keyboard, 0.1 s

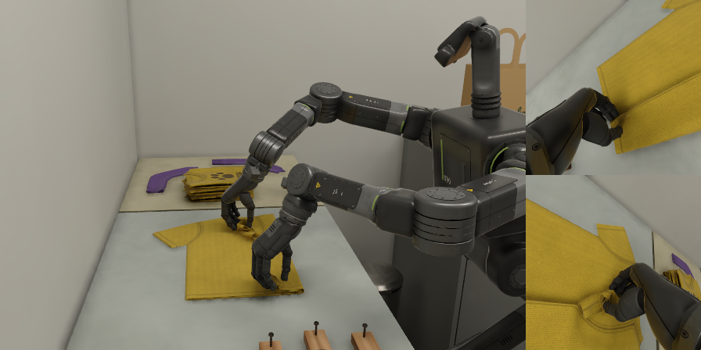R -50 558 1283, 20 98 2, -96 19 19, 22, tips 16 28 125, 19 69 126, 4 63 125, -12 64 122, -28 66 109. L 34 558 998, 20 98 2, 94 -20 28, 18, tips 15 -30 124, 21 -63 125, 4 -63 125, -13 -64 121, -27 -66 109. Base. Camera 587, 0 31 95, 100 -1 0

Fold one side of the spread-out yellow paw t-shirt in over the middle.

R> a2 q1 j1 z4 thumb 0 -3 1 index 1 2 0 middle 0 2 1 ring 0 2 0 little 0 3 0 L> a2 s1 e1 j1 z7 thumb 0 3 0 index 0 -4 0 middle 0 -3 0 ring 0 -3 0 little 0 -4 0
